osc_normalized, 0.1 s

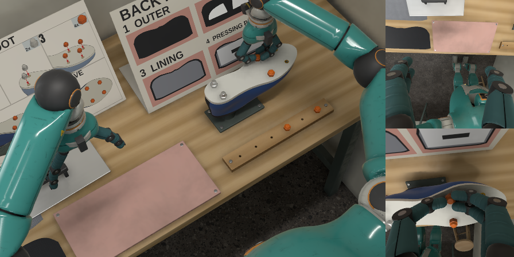R 617 -301 138, 0 0 -100, -4 -100 0, 7, tips 0 -13 130, 12 10 131, -12 11 132. L 455 224 358, 0 0 -100, 0 -100 0, 126, tips 0 75 145, 12 -74 147, -12 -74 147. Base. Camera -151 303 1386, 46 -24 -85, -52 -86 -4

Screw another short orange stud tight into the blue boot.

[0.002, 0.001, 0.000, 0.001, -0.001, -0.194, 1.00, 0.000, 0.000, 0.000, 0.000, 0.000, 0.000, 0.000, 0.000, 0.000, 0.000, 0.000, 0.000, 0.000, 0.000, 0.000, -1.00, 0.000, 0.000, 0.000, 0.000, 0.000, 0.000, 0.000, 0.000, 0.000, 0.000, 0.000, 0.000]
